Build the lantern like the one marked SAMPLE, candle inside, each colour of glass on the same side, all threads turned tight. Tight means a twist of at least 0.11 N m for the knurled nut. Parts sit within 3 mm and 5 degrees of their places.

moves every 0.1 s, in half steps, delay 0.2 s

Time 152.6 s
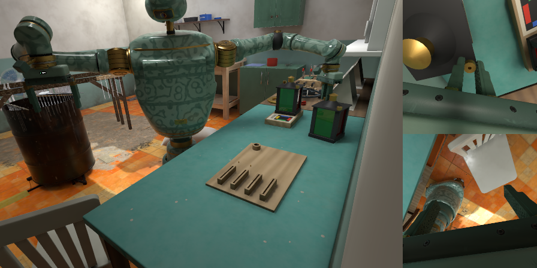C524 R385546420500600500401500484110e340512472 L645578508500600500498500600019e599512562

L500496500500602500500
L500496500500594500510
L498496499500554500500
L498496499500502500500
L500500500500448500500
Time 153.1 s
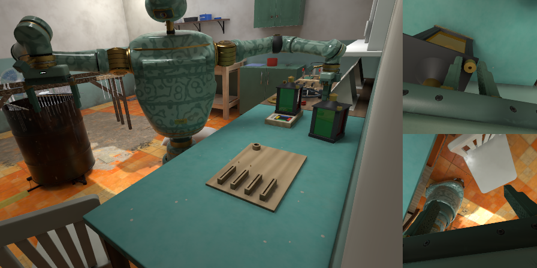C524 R385546420500600500401500484110e340512472 L645577507500600500573500568029e599516563

L500500500500412500500e497490501
L499500502498398499500
L499500502500394500500
L499498502500394500500
L500500500500394500500e498488499
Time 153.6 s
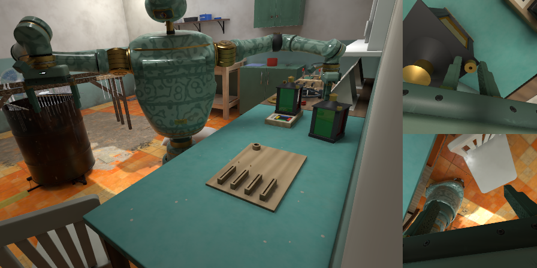C524 R385546420500600500401500484110e340512472 L644577508501600500505500600029e599512563

L500500500500394500500
L500500500500394500500
L499498502498396499500
L499498502497396501500
L499500502499396502500e500486494
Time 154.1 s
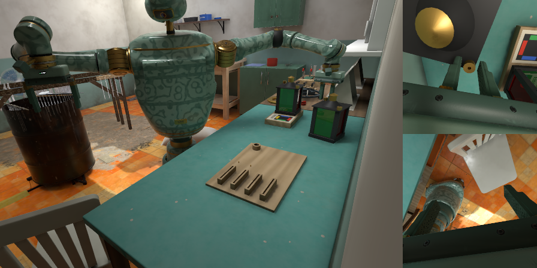C524 R385546420500600500401500484110e340512472 L645577507501600500418501557029e598507561

L500500500500394500500
L500500500500396500500
L500498500499396502500
L500498500500396500500e498484493
L499500502500396500500
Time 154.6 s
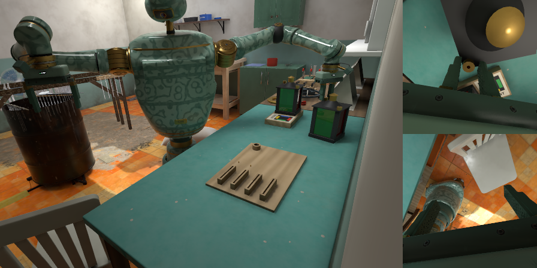C524 R385546420500600500401500484110e340512472 L645577507500600500408500460029e598502559

L499500502500396500500
L500498500500394500500
L498500499498396499500
L499500502498394499500
L499498502499394502500
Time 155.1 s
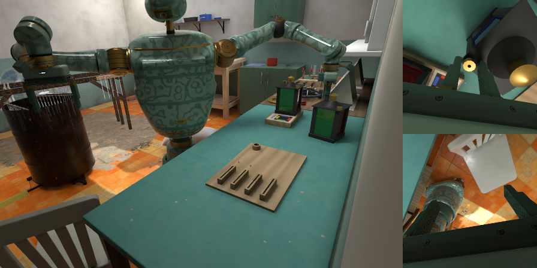C524 R385546420500600500401500484110e340512472 L645577507501600500485501401029e598495556

L500498500499396502500
L500500500498396499500e496478481
L499500502500394500500
L499498502500394500500
L500498500500396500500
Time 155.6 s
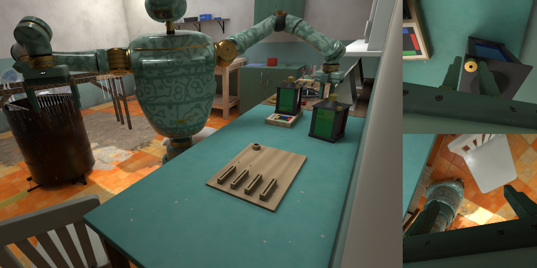C524 R385546420500600500401500484110e340512472 L644577508500600500577500436029e597488550

L500500500500396500500
L500500500500402500471
L499500502500434500500
L497500501500468500500
hold
